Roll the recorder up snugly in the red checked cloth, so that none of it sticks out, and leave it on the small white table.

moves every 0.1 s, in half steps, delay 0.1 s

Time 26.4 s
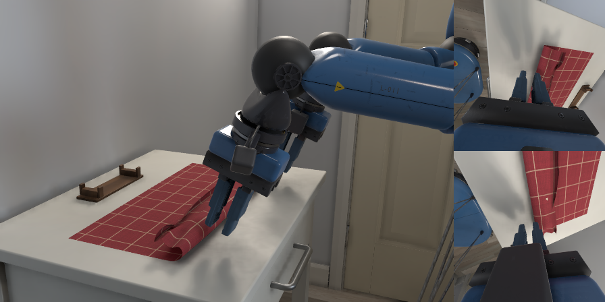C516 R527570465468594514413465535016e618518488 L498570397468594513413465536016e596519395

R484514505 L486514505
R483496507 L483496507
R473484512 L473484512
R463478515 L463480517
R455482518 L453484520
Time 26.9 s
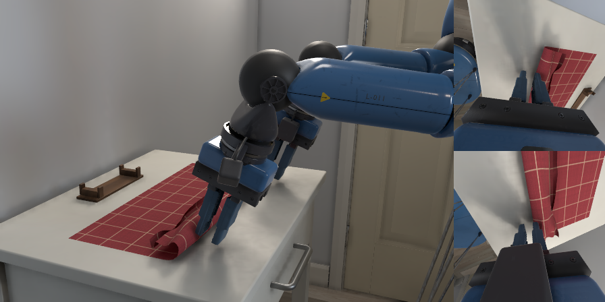C516 R520572467468594513413465535016e613517487 L492572399468594513413466536016e590519395

R449488520 L449488520
R450490522 L451490520
R452490522 L451490520
R451490520 L451490520
R455486518 L457486517
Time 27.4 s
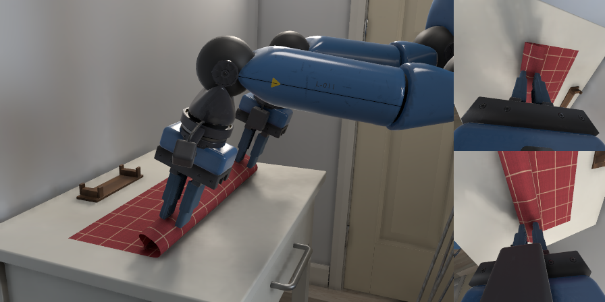C516 R507569473468594513413466535016e601513486 L479569405469594513413466536016e576518395

R477482510 L477484510
R496482502 L496482500
R504490498
hold
R502498500
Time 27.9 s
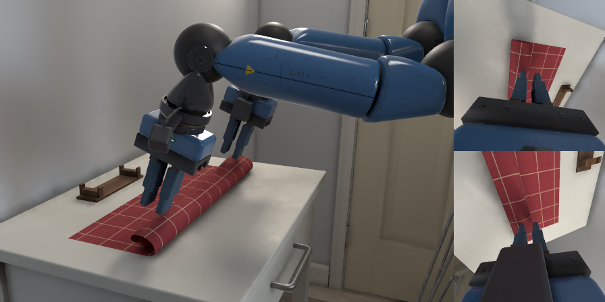C516 R502565474468594513413466535016e599512486 L475565406469594513413466536016e573517396

hold
hold
hold
hold
hold
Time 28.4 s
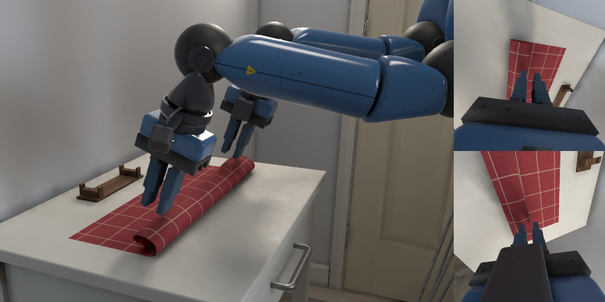C516 R502565474468594513413466535016e599512486 L474566406469594513413466536016e573517396

R541506483 L541504485
R578516468 L576512470
R570522472 L568520473
R541528485 L539526485
R510534495 L512532495
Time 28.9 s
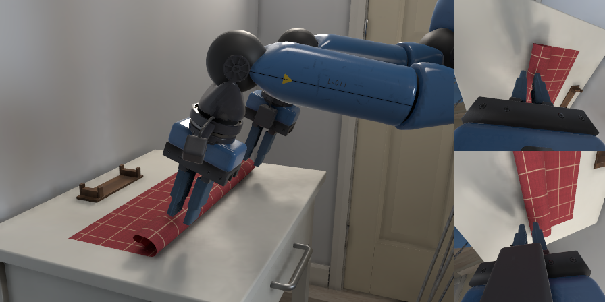C516 R515569469468594513413465535016e610516487 L487569402468594513413466536016e586519395

R490532503 L490532503
R481516508 L483518507
R481500508 L481500508
R479486510 L479486510
R473478512 L473482512
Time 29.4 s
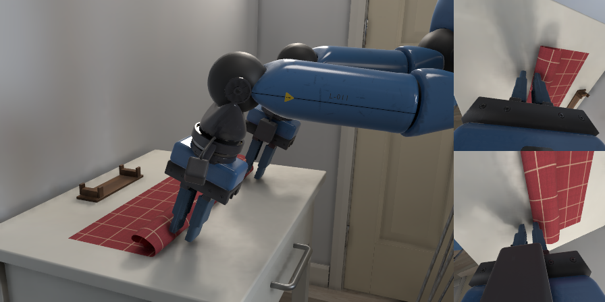C516 R512574470468594513413466535016e606515486 L484573403469594513413466536016e582519395

R465482515 L465482515
R459488517 L459488517
R457492517 L455494518
R457494517 L457494517
R459492517 L461492515
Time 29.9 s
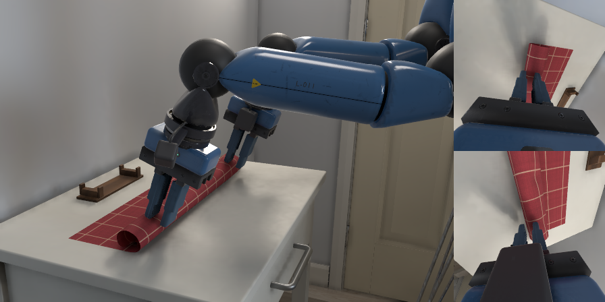C516 R501570475468594513413466535016e597511486 L473570407468594513413466536016e571516396

R461490515 L461492515
R459490517 L459490517
R461490517 L463488515
R479486508 L479486508
R502482498 L502484500
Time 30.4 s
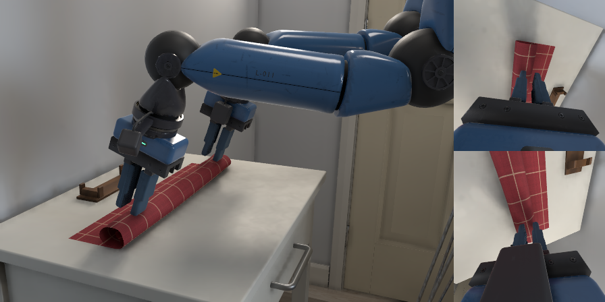C516 R491567479468594513413466535016e588506486 L463567411469594513413466536016e561513397

R537494485 L537492487
R562508475 L562506475
R556520477 L554518478
R535530487 L533528485
R510534495 L510534495
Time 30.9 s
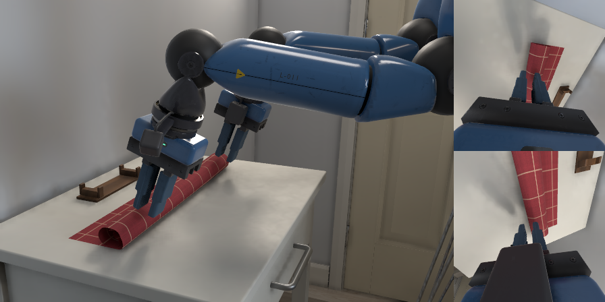C516 R501568475468594513413465535016e597511486 L472568408468594513413466536016e571517396

R492532503 L492534503
R484516505 L485518507
R483500507 L483498507
R479486510 L479486510
R473482512 L473482512
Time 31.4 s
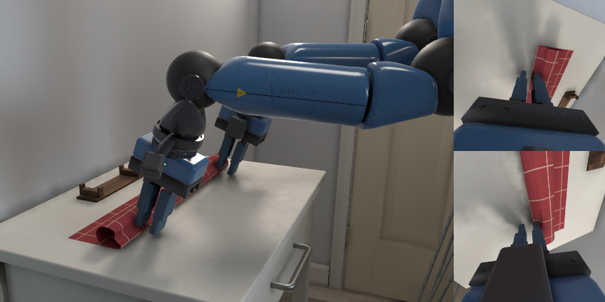C516 R499574476468594513413466535016e594510486 L470573408468594513413466536016e568516396

R465482515 L467484515
R461486515 L461488515
R461490515 L459492515
R461494517 L459494515
R461494517 L463494515
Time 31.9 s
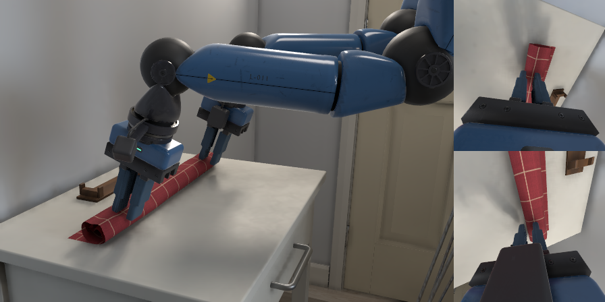C516 R490570480468594513413466535016e587506486 L461570412469594513413466536016e560513398

R463492515 L465492515
R461492515 L463490517
R463490515 L463490517
R473494512 L473494512
R485496507 L482494505
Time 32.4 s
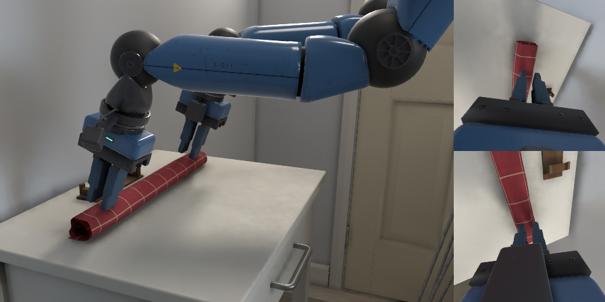C516 R479568484468594513413466535016e575498487 L451568416469594513413466536016e549508400

R494488502 L494490502
R500484500 L500484500
R500488500
L500496500
R500498500 L500498500
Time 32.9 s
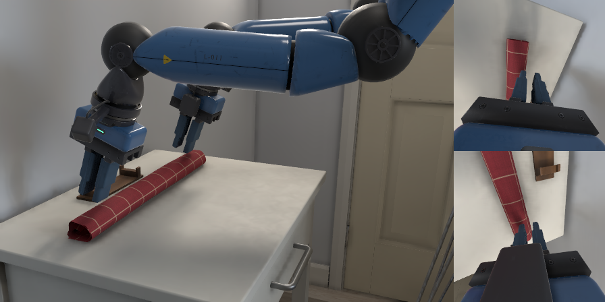C516 R477565485468594513413466535016e574496487 L449565417468594513413466536016e547507400

hold
hold
hold
hold
hold
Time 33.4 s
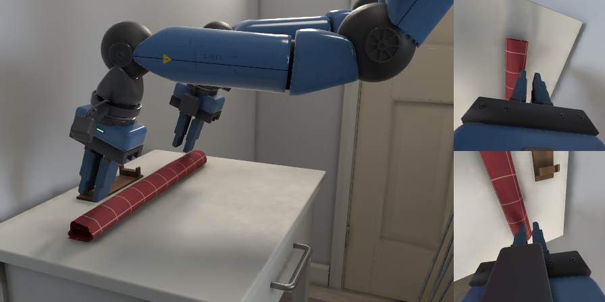C516 R477565485468594513413466535016e574496487 L449565417468594513413466536016e547507400

R502474500500500502540 L502474498500500502540
R510448501500500504540 L505448492502500504540
R537440505502500506540 L522438472502500506540
R567444509502500506540 L542442450502500506540
R587454509502500506540 L557452433502500506540
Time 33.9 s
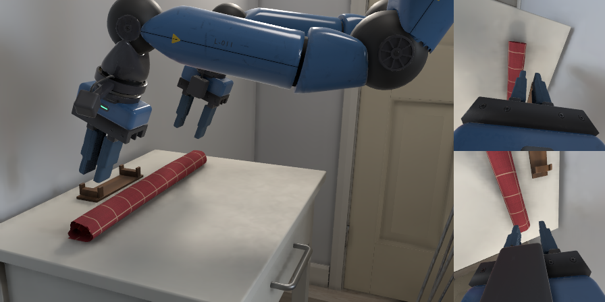C516 R484553486465592514414462535054e585505488 L453553411465592514414462535031e553510397

R593464509504500506539 L558464427502500506540
R577474508504500504500 L549476440502500506540
R555484508502500504500 L535484457500500504538
R529494506 L516492477
hold
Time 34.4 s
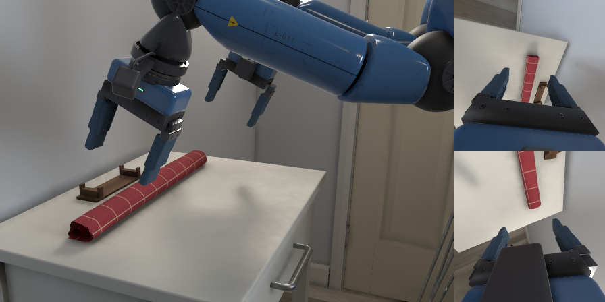C516 R503547488460590516416457534093e602514490 L465546397460590516416457534094e565515393

hold
hold
hold
hold
hold
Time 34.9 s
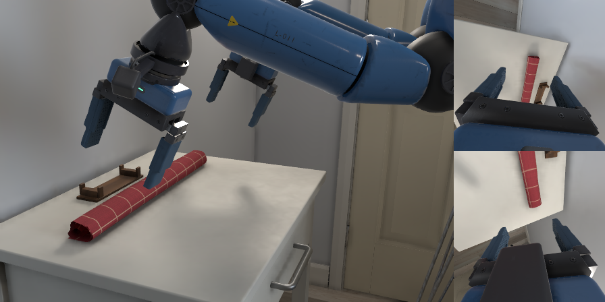C516 R502547488461590516416457534093e602513490 L465546397461591516416458534094e565515393

hold
hold
hold
hold
hold
hold
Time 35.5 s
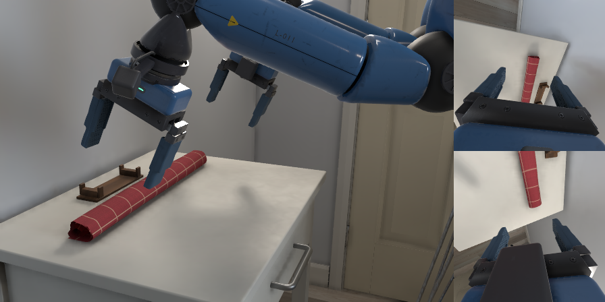C516 R502547488461590516416457534093e602513490 L465546397461591516416458534094e565515393

hold
hold
hold
hold
hold
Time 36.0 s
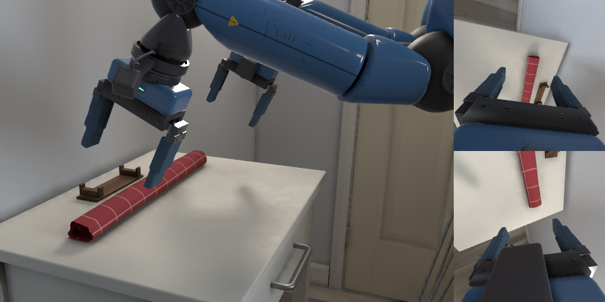C516 R502547488461590516416457534093e602513490 L465546397461591516416458534094e565515393

done
